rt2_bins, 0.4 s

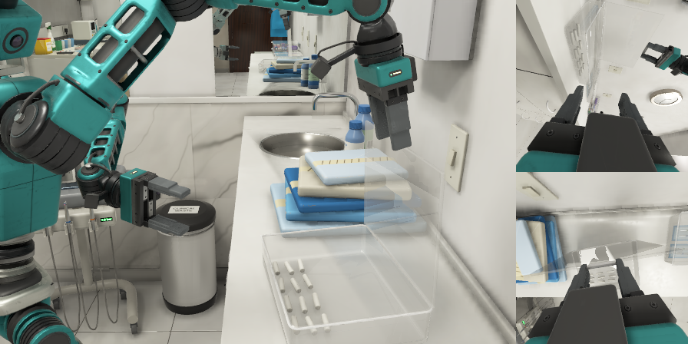R 436 -579 1157, 20 -15 -97, -59 -81 0, 50. L 238 -275 993, 32 -94 -11, 4 -10 99, 67. Camera -209 -927 1362, 66 66 -35, 71 -71 -1

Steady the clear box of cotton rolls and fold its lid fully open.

0 130 118 123 128 128 128 124 128 128 128 128 128 128 2
